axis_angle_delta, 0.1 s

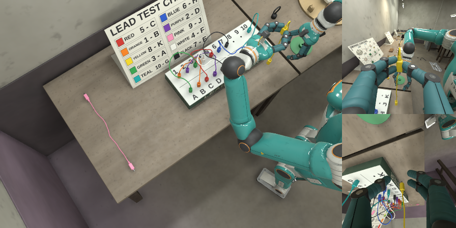R 397 -139 119, 22 38 -90, -86 51 0, 35, tips 0 -27 145, 12 26 147, -12 26 147. L 441 -14 373, -17 -98 -14, -99 17 0, 9, tips 0 15 145, 12 -11 147, -12 -11 147. Base. Camera 326 696 1351, 21 -24 -95, -77 -64 0

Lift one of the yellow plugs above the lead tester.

right position: 0.1 0.1 -0.1; rotation: -0.45 0.54 0.71 0.4; gripper: 3.5; thumb: 0.0 0.0 0.0; index: 0.0 0.0 0.0; middle: 0.0 0.0 0.0
left position: 0.0 0.0 0.0; gripper: 0.0; thumb: 0.0 -1.0 -0.4; index: 0.0 0.9 -0.4; middle: 0.0 0.7 -0.3
base: 0.0 0.0 0.0
